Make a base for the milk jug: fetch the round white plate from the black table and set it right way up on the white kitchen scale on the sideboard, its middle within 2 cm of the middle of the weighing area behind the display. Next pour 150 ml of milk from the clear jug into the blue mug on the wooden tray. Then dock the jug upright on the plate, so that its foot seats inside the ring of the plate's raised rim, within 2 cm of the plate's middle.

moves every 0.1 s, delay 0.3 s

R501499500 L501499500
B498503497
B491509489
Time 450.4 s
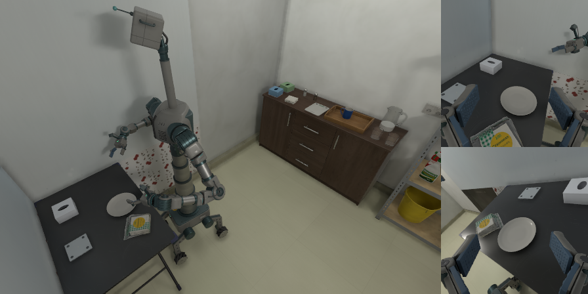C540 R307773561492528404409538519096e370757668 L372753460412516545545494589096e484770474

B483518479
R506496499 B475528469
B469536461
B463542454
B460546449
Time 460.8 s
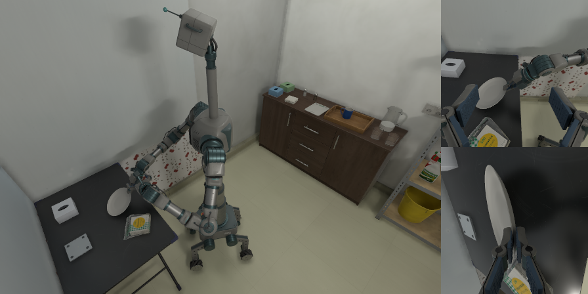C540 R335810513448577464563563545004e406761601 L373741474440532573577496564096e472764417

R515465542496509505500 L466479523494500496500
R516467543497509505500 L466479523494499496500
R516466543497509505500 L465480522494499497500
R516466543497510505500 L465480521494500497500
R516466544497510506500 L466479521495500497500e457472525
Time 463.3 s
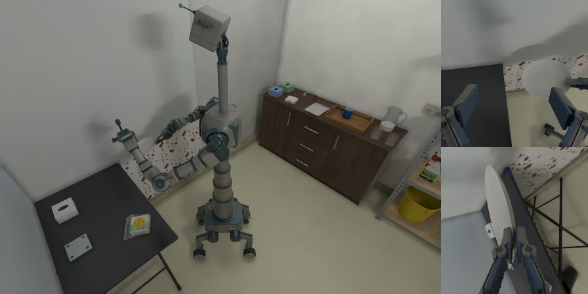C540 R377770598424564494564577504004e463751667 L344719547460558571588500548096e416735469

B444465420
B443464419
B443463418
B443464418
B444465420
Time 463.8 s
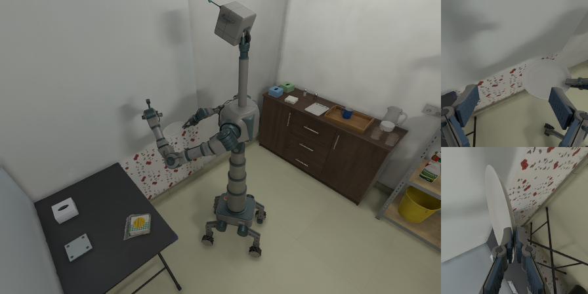C540 R426770645425564516563577486004e527751687 L380718606482558580598500522096e427735510

B446465423
B449466426
B452469430
B455471435
B459473441
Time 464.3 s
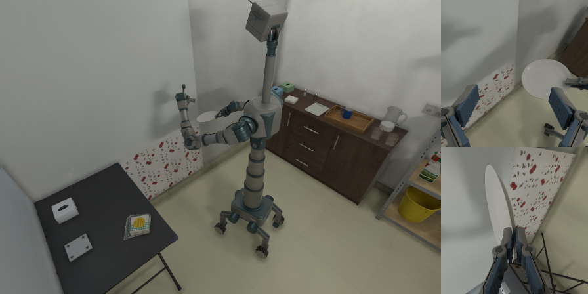C540 R492770679433564538556577468004e599751688 L436718655506558581600500492096e451735549

B465476448
B470479456
B475483464
B481487472
B488491480
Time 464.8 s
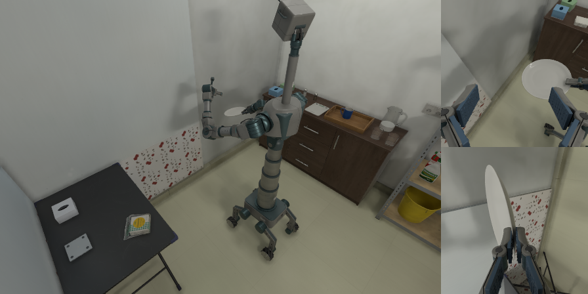C540 R548769690444564552546577456004e654751674 L488718680525558578595501469096e477735573

B494495490
B499497495
B503495492
B507490484
B511483475
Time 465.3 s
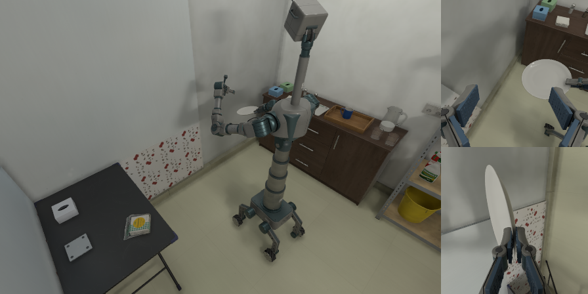C540 R571769691449564557542577452004e675752665 L510718686532558575592501460096e489735581

B514477466
B517471457
B520467449
B522463443
B524460437
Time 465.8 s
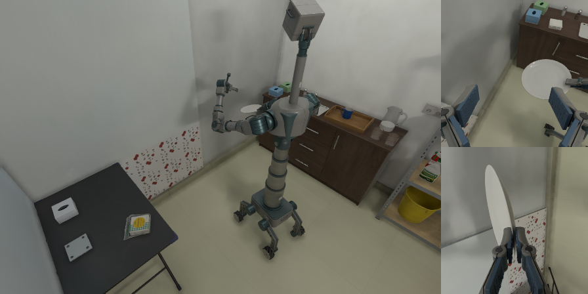C540 R581769699454564561539577449004e686751666 L520718699539557573588500453096e495735598

B525456431
B527453426
B528450423
B529448420
B529447419
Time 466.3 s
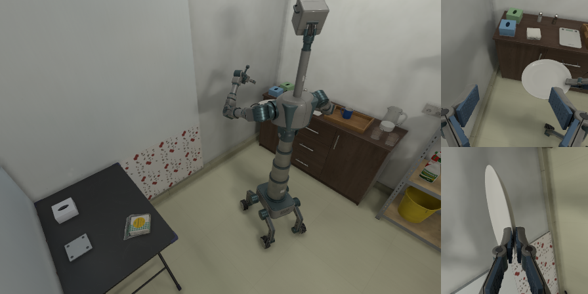C540 R624769723469564570526577441004e718751666 L564718736554558562576500434096e516735643

B530447418
B530447419
B529448420
B528450423
B527452426
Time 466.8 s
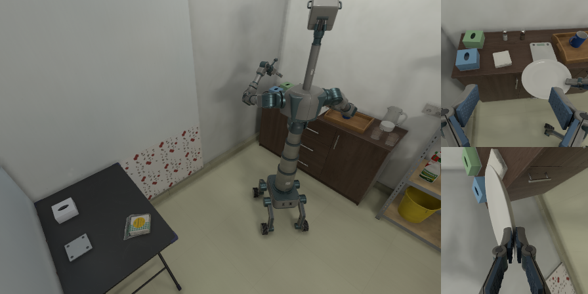C540 R686769737491564576508577436004e759751655 L633718768570558543552500415096e559735693

B525455431
B523459436
B521463442
B519468449
B517473457
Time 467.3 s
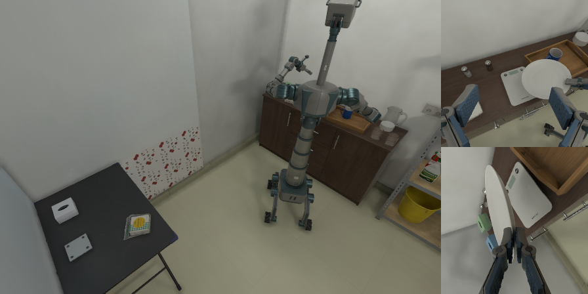C540 R746770733513564576489577437004e793751634 L705718778579558521526500404096e611735727

B514478465
B510483474
B507489483
B503495492
hold
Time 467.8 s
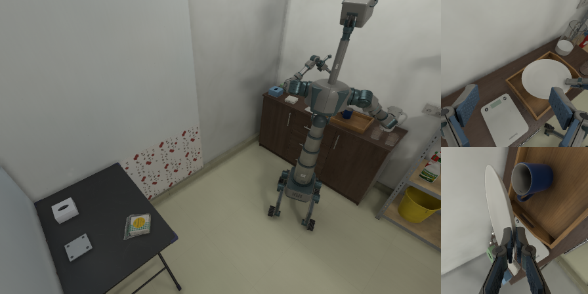C540 R785770721527564572477577440004e812751615 L753718772581558506507500400096e652735741

hold
hold
hold
hold
hold
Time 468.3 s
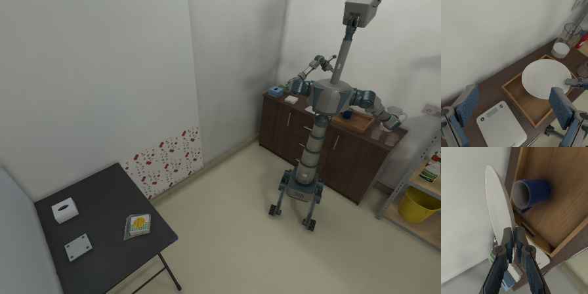C540 R789769719529564571476577441004e813752614 L757718771582558504505500400096e655735742

hold
hold
hold
R481506511501501499500
R463515523
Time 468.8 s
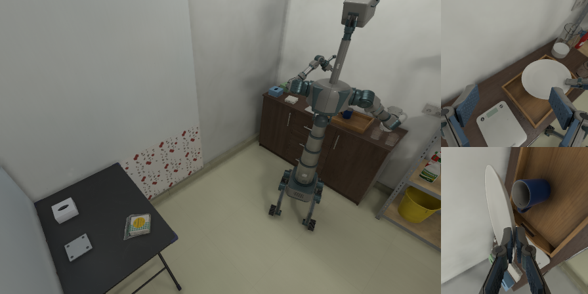C540 R789769719528564571476577441004e813751612 L758718771582558504505500400096e656735741

R454518529502501500500
R454518529502501500500
R455518527502501499500
R455518526502501499500
R456518526502501500500
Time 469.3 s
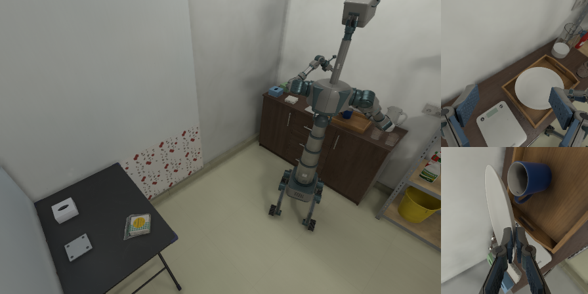C540 R778776727530564571475577441004e804760624 L758718771582558504505500400096e656735741

R456518527502501500500
R456517527502501500500
R456517527502501500500
R458518526501501500500
R460520523501501500500e464498525
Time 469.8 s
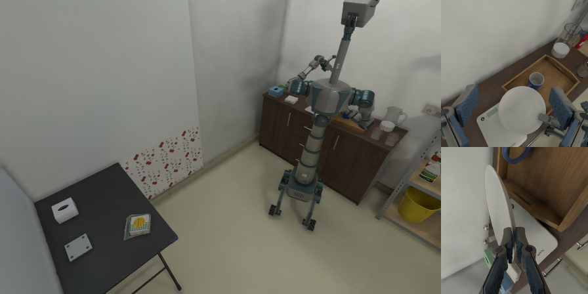C540 R755787743534562571474578443004e783770642 L757718771582558504505500400096e656735741

R469522517
R480524511502500500500
R490526504
R497525500
R501521498
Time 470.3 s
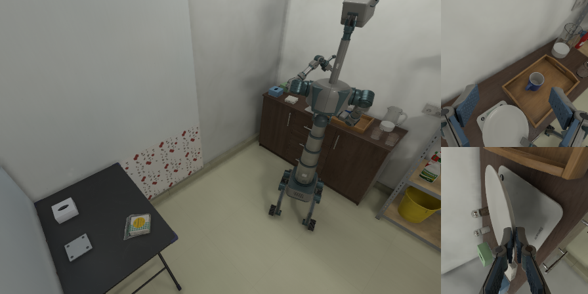C540 R735799758536562570473579445004e764771656 L757718771582558504505500400096e656735741

R501516497
R501514497
R501512498499500500516
R501507499
hold
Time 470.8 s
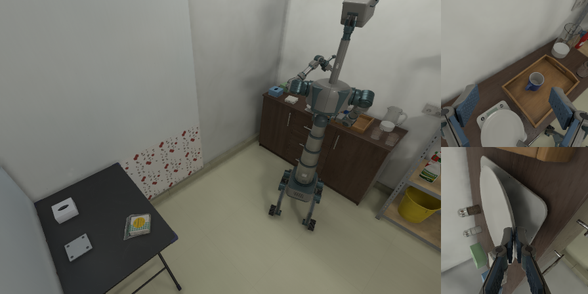C540 R732811760536561571473580446004e759772655 L757718771582557504505500400096e656735741

hold
hold
hold
hold
hold
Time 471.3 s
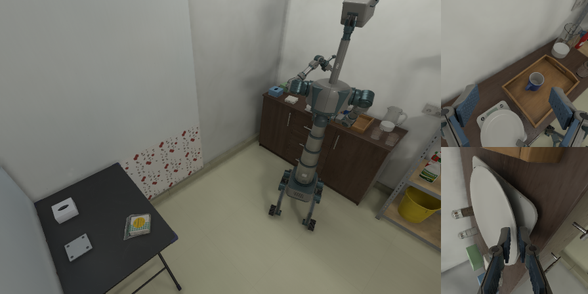C540 R732815760536561571473579446018e758772655 L757718771582557504505500400096e656735741

R496491490
R494483481500500501500
R501477480500502502500
R512473482501504504500
R524468486502506507500
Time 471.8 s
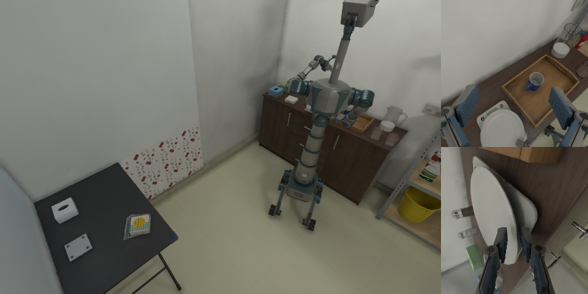C540 R731814758536561570473579445021e758773654 L757718771582557504505500400096e656735741

R535466488503508508500
R540464489503510509500e526497491
R541463488503510510500
R542464487504510510500
R542467484504510510500
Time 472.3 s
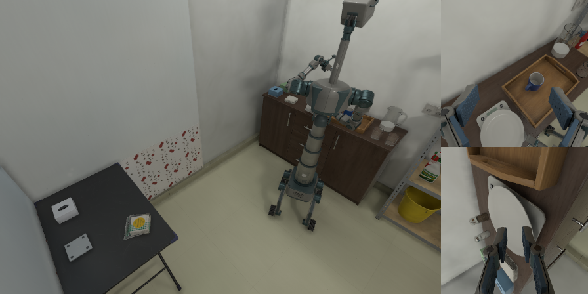C540 R739799749535563569461577450022e767775647 L757718771582557504505500400096e656735741

R542470481503511510500
R542473479503511510503
R542477476503510510500
R542480472504510510504
R542483469504510510500
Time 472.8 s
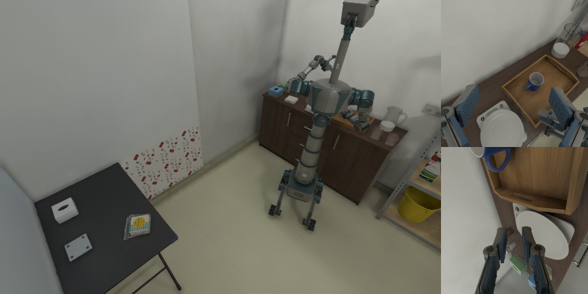C540 R761782741535565567439570464022e779773639 L757718771582557504505500400096e656735741

R542485467503510510500
R542487466503510510500
R542488465503510510504
R542488465503511510500
R541488465503511509500
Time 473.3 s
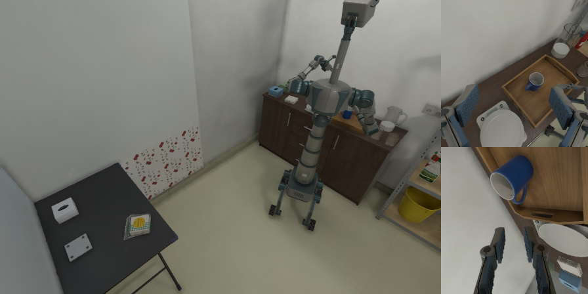C540 R783772725534568565421558481028e789772623 L757718771582557504505500400096e656735741

R541489465503510509503
R541489465503510510505
R541489466503510510500
R540488467503510510500
R541490467503510510500
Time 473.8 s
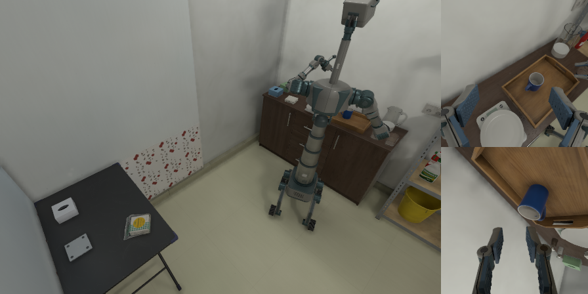C540 R805767706533570563410543500035e797767602 L758718771582558504505500400096e656735741

R542492469503510509505
R543494472503509509500
R544495474502509508500
R546497476502509508500
R546499478502509508500
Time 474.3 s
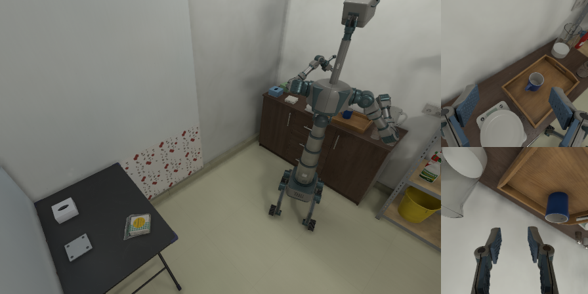C540 R827762687530572562405523519042e798761584 L758718771582558504505500400096e656735741

R547502480503508508500
R548504483503508507500
R549505485502508507500e511495511
R550506486501507507500
R551507487502507506500
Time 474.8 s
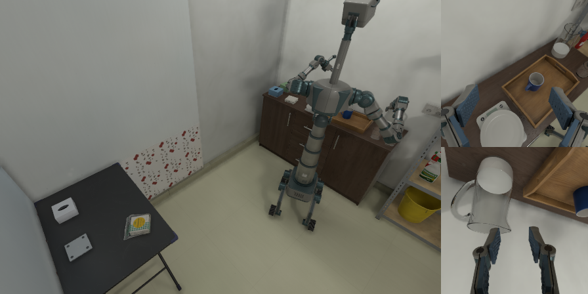C540 R853762674528574562406506535042e799758580 L758718771582558504505500400096e656735741

R551508488502507506500
R550508488502507506500
R546507488501507506500
R528504492500505503500
hold
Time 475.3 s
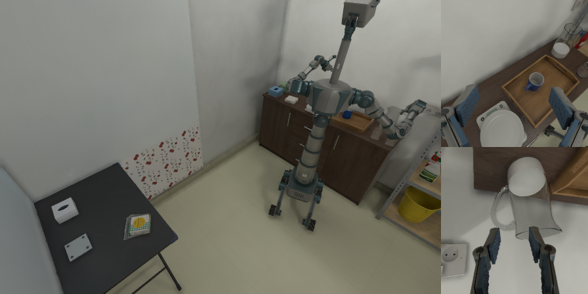C540 R881767666525574562412491546042e807753586 L758718771582558504505500400096e655735741

R499498500500501499500
R497497500
R498500502
R501510511
R503521521499501500500
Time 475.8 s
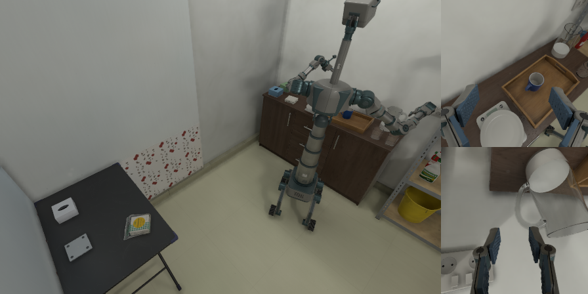C540 R894769662525575562416485552042e812748590 L758718771582558504505500400096e655735741

R504525526499502499500
R504525525500502499500
R503523522
R503520520
R504517518500501499500
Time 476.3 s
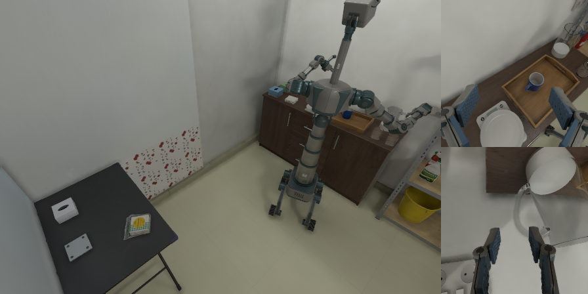C540 R896777670526575561417486553042e813749597 L758718771582558504505500400096e655735741

R503516515
R503515513
R503514512
R503513512
R502512511
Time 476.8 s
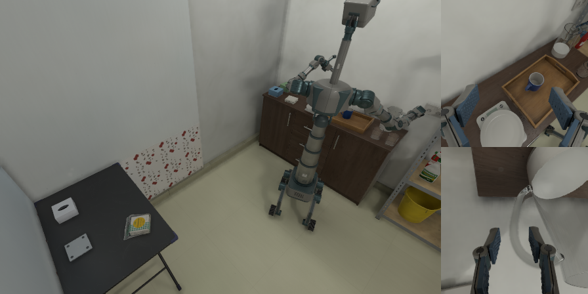C540 R899789681527575561417486554042e814750609 L758718771582558504505500400096e655735741

R501506506
hold
hold
hold
hold
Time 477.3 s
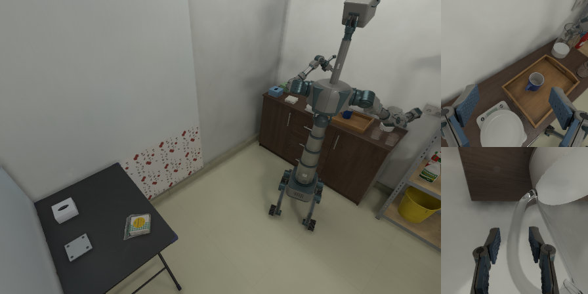C540 R902797687527575561417486554042e815749618 L758718771582558504505500400096e655735741

hold
R497497500
hold
hold
R498497499
hold
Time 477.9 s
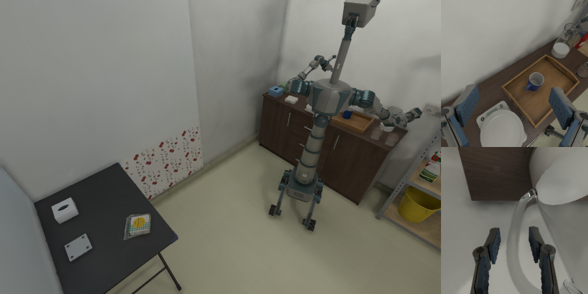C540 R902796687528575560417487555042e815749618 L758718771582558504505500400096e655735741

hold
R498497499500500500460
R498497499500500500460
R498497499500500500460
R498498499500500500469
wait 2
R498494499
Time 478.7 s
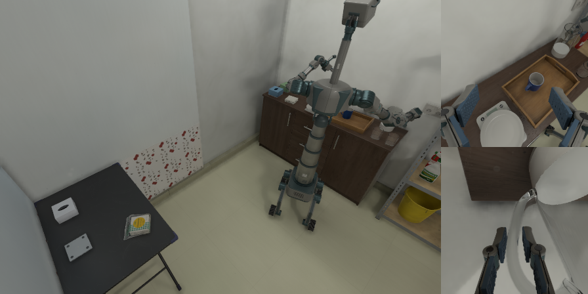C540 R902796687528575560417486555018e815749618 L758718771582558504505500400096e655735741

R498487499
R498480499
R499474498
R499470499
R498464499
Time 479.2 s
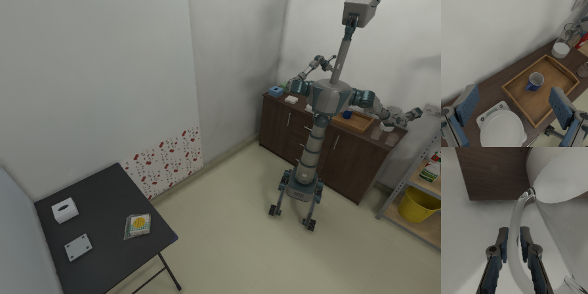C540 R901795687526575561418484554016e815749618 L758718771582558504505500400096e655735741

R496459498
R496458497
R496467498
R496482498
R497492498
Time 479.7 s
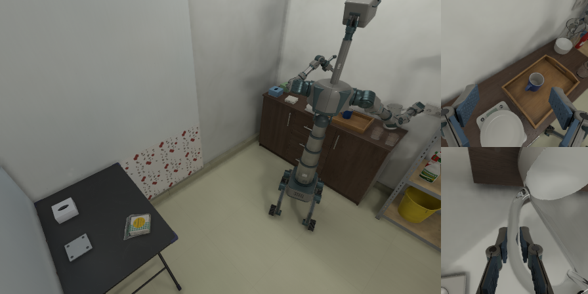C540 R902782687529575559417490555017e816747613 L758718771581558504505500400096e655735742

hold
hold
hold
R496493498
R495492498
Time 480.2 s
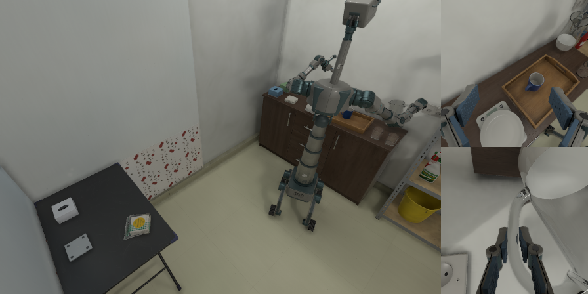C540 R902775687529575559417489555016e817745612 L758718771582558504505500400096e655735742

hold
hold
hold
R488486508500499499500
R479479519499498495500
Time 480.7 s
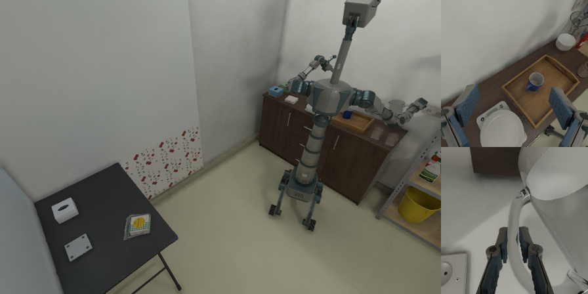C540 R902775687529575559417489555016e817745612 L758718771582558504505500400096e655735742

R475477524498498493500
R476477524498498493500
R477477523499498494500
R477477523499498494500
R476479522498498493500
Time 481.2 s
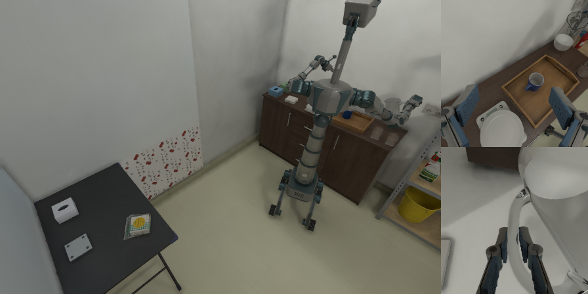C540 R896770694536574557415500553016e816747612 L758718771582558504505500400096e655735741

R476481520498498493500
R476483518498498493500
R475485517498498492500
R474487516498498492500
R474489514497498492500
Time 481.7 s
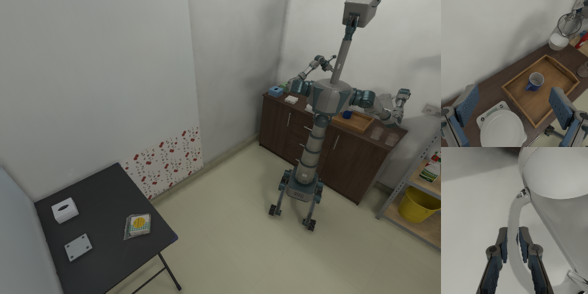C540 R886762708548570553416519550016e815749616 L758718771582558504505500400096e655735741

R474491512497499492500
R473493511497499491500
R472495509497499491500
R472496508497500490500
R472497508497500490500
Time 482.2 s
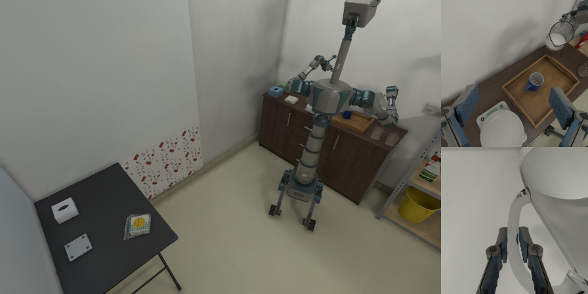C540 R874758717560563549420539546016e812752620 L758718771582558504505500400096e655735741

R472497508496499490500
R472498507496499491500
R472497507497500490500
R472497507497500490500
R473497507497500491500
